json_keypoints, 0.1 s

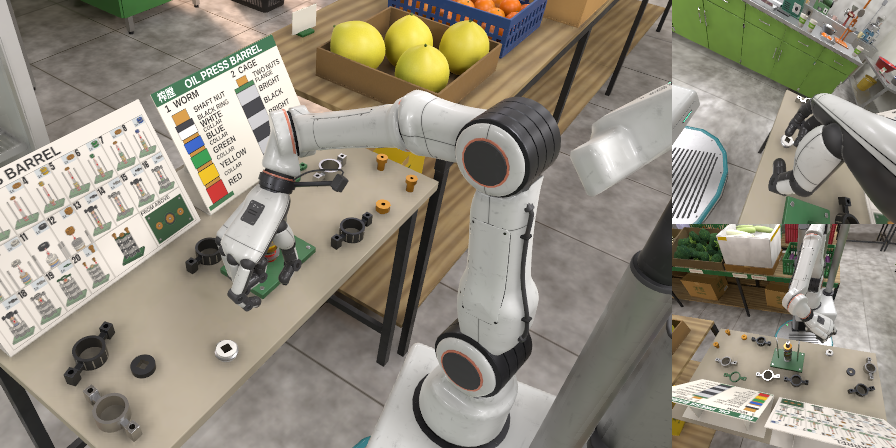R 438 1 123, -19 3 -98, 28 96 -3, 30, tips 23 30 157, 23 102 159, 9 62 106, -14 57 93, -31 56 84. Base. Camera 73 635 959, 27 -69 -67, -91 -41 6
{"arm": {"points": [460.9, -2.1, 240.6, 431.0, -23.1, 123.5, 445.0, 25.2, 122.1], "thumb": [22.6, 30.4, 157.2], "index": [22.7, 102.5, 159.2], "middle": [8.9, 61.5, 105.8], "ring": [-13.8, 57.1, 93.4], "little": [-30.7, 55.9, 84.0]}, "base": [0.0, 0.0, 0.000]}

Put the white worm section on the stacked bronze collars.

{"arm": {"points": [480.1, 30.5, 213.8, 456.3, 6.6, 95.8, 462.6, 57.2, 95.3], "thumb": [22.2, 29.8, 157.8], "index": [22.6, 102.2, 158.5], "middle": [8.9, 61.5, 105.9], "ring": [-13.9, 57.6, 92.9], "little": [-30.4, 55.9, 84.1]}, "base": [0.1, 0.0, 0.000]}
